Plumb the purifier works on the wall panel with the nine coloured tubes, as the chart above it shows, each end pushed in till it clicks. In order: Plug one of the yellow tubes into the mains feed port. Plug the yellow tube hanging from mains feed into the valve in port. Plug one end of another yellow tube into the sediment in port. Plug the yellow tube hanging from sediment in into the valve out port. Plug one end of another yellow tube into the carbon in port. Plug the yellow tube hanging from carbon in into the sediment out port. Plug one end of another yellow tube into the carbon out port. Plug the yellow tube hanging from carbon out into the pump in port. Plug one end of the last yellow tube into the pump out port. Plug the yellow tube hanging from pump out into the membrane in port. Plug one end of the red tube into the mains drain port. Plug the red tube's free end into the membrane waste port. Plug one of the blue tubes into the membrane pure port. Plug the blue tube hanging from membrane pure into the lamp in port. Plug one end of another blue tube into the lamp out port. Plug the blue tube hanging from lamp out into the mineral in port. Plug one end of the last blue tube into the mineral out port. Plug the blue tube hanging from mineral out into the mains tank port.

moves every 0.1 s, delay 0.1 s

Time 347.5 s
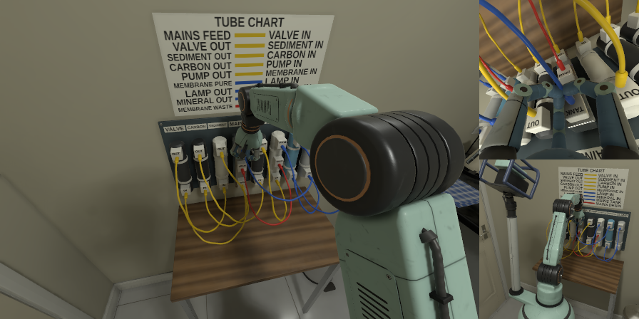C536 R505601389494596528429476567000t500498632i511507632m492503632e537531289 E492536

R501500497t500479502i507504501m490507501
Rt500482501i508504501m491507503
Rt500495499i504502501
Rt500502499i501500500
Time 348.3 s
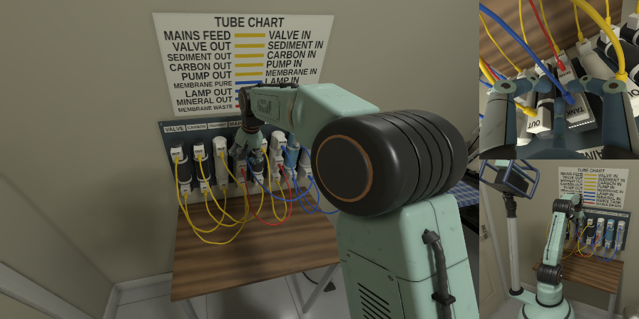C536 R505601388494596528429476567026t500479633i519511632m482511633e537531289 E492536

R501495494
R501490490
R502484486
R506476483
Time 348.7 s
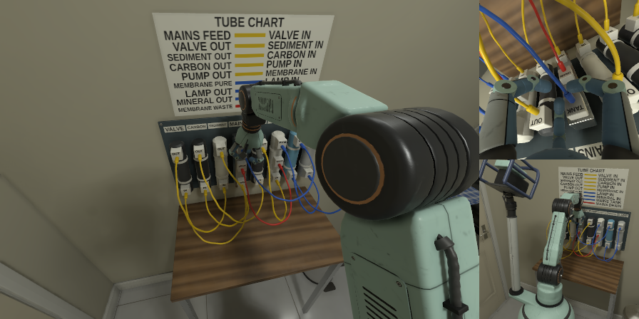C536 R506598385494596528429476567026t500479633i518510632m482511633e538528284 E492536

R514471482
R526473481
R539479481
R551489482
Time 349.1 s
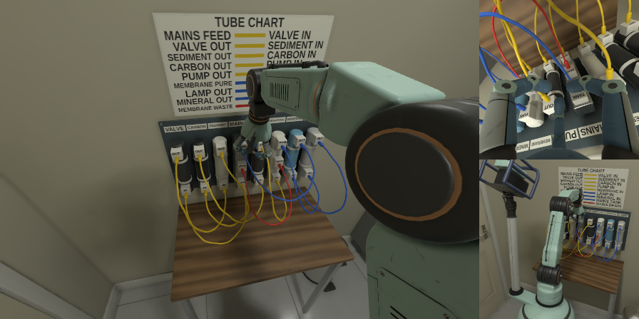C536 R514587377494596529429476566026t500479633i518510632m482511633e543522274 E492536

R558498482
R562505483
R563509483499500499500
R563511483
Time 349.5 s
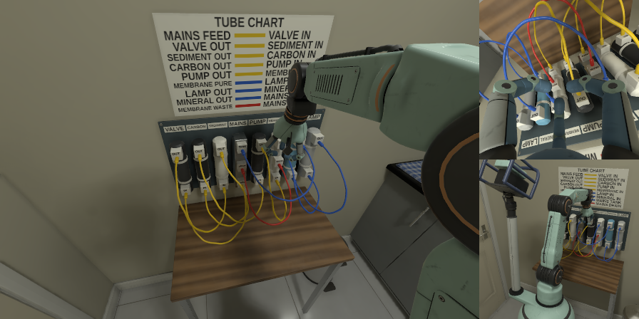C536 R540587370493596528429475566026t500479633i518510632m482511633e550518264 E492536

R560510484
R553508485
R543507487
R530505491
